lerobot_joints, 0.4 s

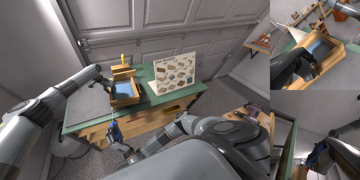R joints 27 29 -106 87 -96 -88 69, 341 34 47, 100 -7 1, 5 82 56, 36, tips 17 23 123, 26 73 125, 6 77 124, -15 69 121. L joints 69 24 -65 55 105 -68 -66, 634 4 72, -1 5 -100, 17 98 5, 8, tips 17 -33 124, 24 -58 125, 6 -57 124, -13 -56 121. Torso joints 721. Base. Camera 125 -26 634, 62 -22 -75, -33 -94 0
{"right_j1.pos": 27.2, "right_j2.pos": 28.7, "right_j3.pos": -105.9, "right_j4.pos": 86.5, "right_j5.pos": -95.6, "right_j6.pos": -88.5, "right_j7.pos": 69.4, "right_grip.pos": 38, "right_thumb_x.pos": 16.7, "right_thumb_y.pos": 22.6, "right_thumb_z.pos": 123.4, "right_index_x.pos": 25.9, "right_index_y.pos": 73.2, "right_index_z.pos": 124.7, "right_middle_x.pos": 5.6, "right_middle_y.pos": 76.9, "right_middle_z.pos": 124.0, "right_ring_x.pos": -14.6, "right_ring_y.pos": 69.3, "right_ring_z.pos": 121.5, "left_j1.pos": 69.1, "left_j2.pos": 24.2, "left_j3.pos": -65.0, "left_j4.pos": 54.5, "left_j5.pos": 104.5, "left_j6.pos": -67.7, "left_j7.pos": -66.1, "left_grip.pos": 8, "left_thumb_x.pos": 16.9, "left_thumb_y.pos": -32.6, "left_thumb_z.pos": 123.5, "left_index_x.pos": 24.5, "left_index_y.pos": -57.7, "left_index_z.pos": 124.9, "left_middle_x.pos": 5.6, "left_middle_y.pos": -56.7, "left_middle_z.pos": 124.3, "left_ring_x.pos": -13.3, "left_ring_y.pos": -55.7, "left_ring_z.pos": 121.2, "t1.pos": 721.3, "forward.pos": 0.0, "left.pos": 0.0, "turn_left.pos": 0.0}

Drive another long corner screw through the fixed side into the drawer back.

{"right_j1.pos": 27.2, "right_j2.pos": 28.8, "right_j3.pos": -105.9, "right_j4.pos": 86.6, "right_j5.pos": -95.6, "right_j6.pos": -88.5, "right_j7.pos": 69.3, "right_grip.pos": 22, "right_thumb_x.pos": 22.9, "right_thumb_y.pos": 66.7, "right_thumb_z.pos": 104.3, "right_index_x.pos": 23.0, "right_index_y.pos": 43.7, "right_index_z.pos": 114.6, "right_middle_x.pos": 5.6, "right_middle_y.pos": 61.5, "right_middle_z.pos": 119.3, "right_ring_x.pos": -14.7, "right_ring_y.pos": 69.2, "right_ring_z.pos": 121.4, "left_j1.pos": 69.1, "left_j2.pos": 24.3, "left_j3.pos": -64.8, "left_j4.pos": 54.4, "left_j5.pos": 104.6, "left_j6.pos": -67.9, "left_j7.pos": -66.4, "left_grip.pos": 0, "left_thumb_x.pos": 22.0, "left_thumb_y.pos": -76.7, "left_thumb_z.pos": 99.5, "left_index_x.pos": 22.4, "left_index_y.pos": -30.3, "left_index_z.pos": 110.7, "left_middle_x.pos": 5.6, "left_middle_y.pos": -37.2, "left_middle_z.pos": 112.3, "left_ring_x.pos": -13.3, "left_ring_y.pos": -50.5, "left_ring_z.pos": 119.1, "t1.pos": 721.5, "forward.pos": 0.1, "left.pos": 0.0, "turn_left.pos": 0.0}
